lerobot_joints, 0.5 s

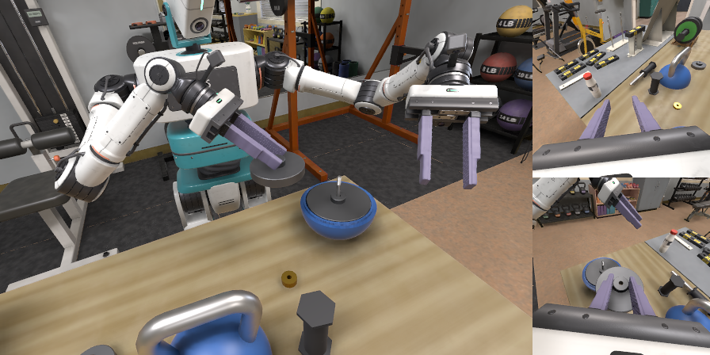R joints 69 13 -49 112 -120 83 22, 470 107 234, 39 67 -63, 86 -51 0, 35. L joints 61 52 -26 81 -97 74 -22, 656 336 237, 67 -47 -58, -57 -82 0, 51. Torso joints 391. Base. Camera 934 -21 506, -81 18 -55, 27 96 -9
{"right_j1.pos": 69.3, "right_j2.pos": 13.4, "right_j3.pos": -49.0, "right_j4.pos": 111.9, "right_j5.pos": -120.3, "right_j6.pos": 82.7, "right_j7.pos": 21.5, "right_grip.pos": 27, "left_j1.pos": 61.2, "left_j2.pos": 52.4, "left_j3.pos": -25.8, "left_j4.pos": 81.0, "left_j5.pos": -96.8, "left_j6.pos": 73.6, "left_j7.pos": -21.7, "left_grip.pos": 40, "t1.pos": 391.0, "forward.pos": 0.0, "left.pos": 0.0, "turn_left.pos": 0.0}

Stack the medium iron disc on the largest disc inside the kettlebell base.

{"right_j1.pos": 70.7, "right_j2.pos": -2.5, "right_j3.pos": -57.1, "right_j4.pos": 97.0, "right_j5.pos": -129.9, "right_j6.pos": 76.3, "right_j7.pos": 22.4, "right_grip.pos": 19, "left_j1.pos": 60.8, "left_j2.pos": 52.5, "left_j3.pos": -25.7, "left_j4.pos": 81.2, "left_j5.pos": -96.7, "left_j6.pos": 73.4, "left_j7.pos": -21.7, "left_grip.pos": 40, "t1.pos": 392.9, "forward.pos": -0.1, "left.pos": 0.0, "turn_left.pos": 0.0}
